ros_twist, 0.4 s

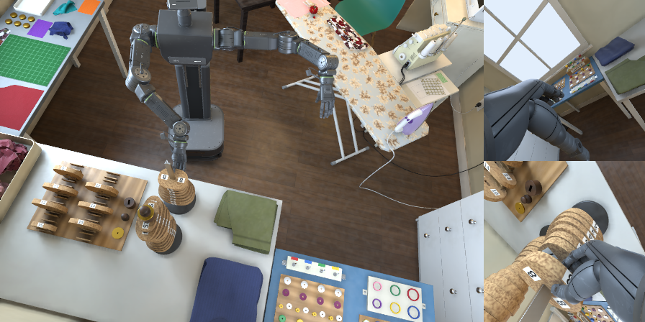R 760 -30 293, 100 -8 5, 4 -6 -100, 18, tips 13 23 104, 18 54 105, 3 54 105, -10 53 102, -23 52 91. L 505 629 449, 21 1 -98, -98 -5 -21, 81, tips 13 10 103, 18 -89 104, 3 -90 105, -11 -90 102, -24 -88 86. Base. Camera 1290 156 1569, -42 9 -90, 3 100 8

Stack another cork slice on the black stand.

right_twist: {linear: {x: -0.003, y: 0.001, z: 0.003}, angular: {x: 0.03, y: 0.59, z: -0.03}}
right_gripper: {position: 0.027}
right_thumb: {thumb_x: 0.000, thumb_y: -0.019, thumb_z: 0.002}
right_index: {index_x: 0.000, index_y: 0.017, index_z: 0.002}
right_middle: {middle_x: 0.000, middle_y: 0.016, middle_z: 0.000}
right_ring: {ring_x: 0.000, ring_y: 0.016, ring_z: 0.000}
right_little: {little_x: 0.000, little_y: 0.016, little_z: 0.000}
left_twist: {linear: {x: 0.001, y: 0.000, z: 0.000}, angular: {x: 0.00, y: 0.00, z: 0.00}}
left_gripper: {position: 0.081}
left_thumb: {thumb_x: 0.000, thumb_y: 0.000, thumb_z: 0.000}
left_index: {index_x: 0.000, index_y: 0.000, index_z: 0.000}
left_middle: {middle_x: 0.000, middle_y: 0.000, middle_z: 0.000}
left_ring: {ring_x: 0.000, ring_y: 0.000, ring_z: 0.000}
left_little: {little_x: 0.000, little_y: 0.000, little_z: 0.000}
cmd_vel: {linear: {x: 0.000, y: 0.000}, angular: {z: 0.000}}
